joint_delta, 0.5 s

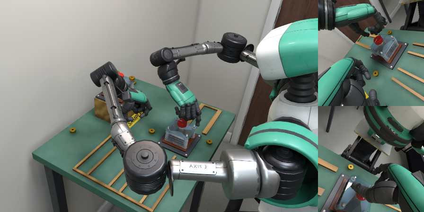R joints 109 23 -89 90 132 -101 -100, 401 -16 113, 0 1 -100, -99 14 0, 25, tips 55 41 119, 17 106 121, 5 54 108, -10 41 88, -21 38 69. L joints 97 33 -74 77 118 -91 -71, 532 79 102, -1 0 -100, 45 89 0, 13, tips 17 -27 107, 17 -67 108, 6 -44 74, -10 -40 66, -21 -39 59. Torso joints 165. Base. Camera 127 748 709, 36 -74 -57, -87 -48 8

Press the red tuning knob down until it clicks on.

R500500500500500500500502t507555460i506522489m499582507r494592520l481582519 L500500500500500500500501t500501500i500501500m500500500r500500499l501500499 B500500500
